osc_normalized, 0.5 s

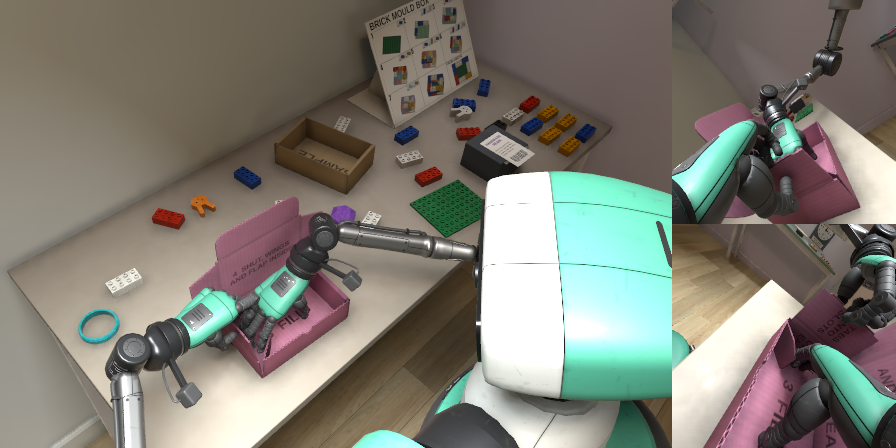R 472 4 15, 1 3 -100, 4 100 3, 96, tips 15 -11 122, 21 99 126, 4 106 125, -12 106 122, -29 106 101. L 475 79 109, 2 -56 -83, -3 83 -56, 19, tips 15 -22 106, 18 -66 105, 6 -45 71, -10 -40 61, -21 -39 55. Base. Camera 8 378 945, 46 -51 -73, -70 -71 5

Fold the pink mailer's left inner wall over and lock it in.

[0.000, 0.000, 0.000, 0.000, 0.000, 0.000, -0.98, 0.000, 0.000, 0.000, -0.002, -0.006, 0.004, 0.000, 0.000, 0.000, 0.000, 0.000, 0.000, 0.000, 0.000, 0.000, 0.026, 0.403, 0.013, -0.027, -0.009, 0.003, 0.45, -0.003, 0.081, 0.017, -0.012, -0.071, 0.017, -0.001, -0.001, 0.031, 0.001, -0.003, 0.028, -0.007, 0.000, 0.033, 0.001, 0.001, 0.001]
